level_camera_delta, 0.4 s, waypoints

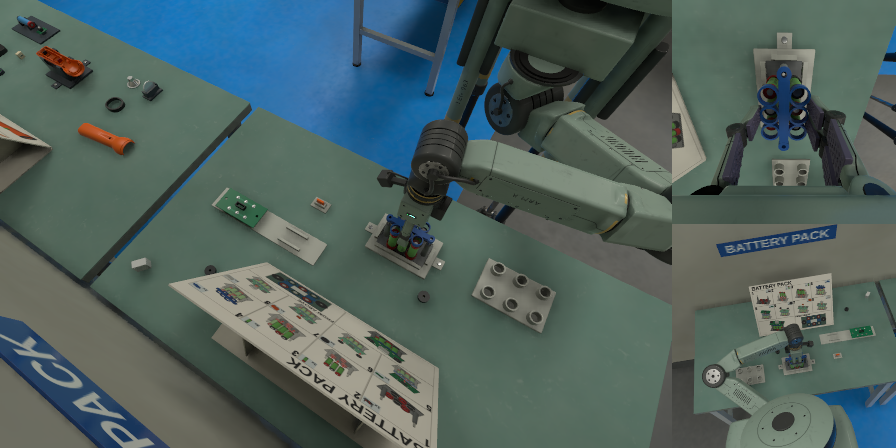R 137 659 316, 0 100 0, 52 0 85, 56. Base. Camera 757, -2 90 44, 100 3 0

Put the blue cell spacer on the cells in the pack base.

R500511500500502501491 B499500500
